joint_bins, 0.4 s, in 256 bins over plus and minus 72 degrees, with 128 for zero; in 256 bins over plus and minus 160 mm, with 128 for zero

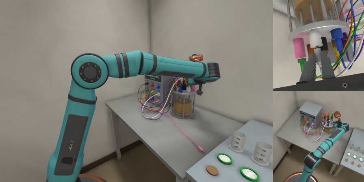R joints -4 17 85 62 73 -95, 856 239 1009, 14 86 -50, -99 15 -1, 12. Base. Camera 345 -469 1251, 19 93 -31, 97 -22 -7

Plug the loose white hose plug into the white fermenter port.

128 126 131 129 123 130 1 128 128 128
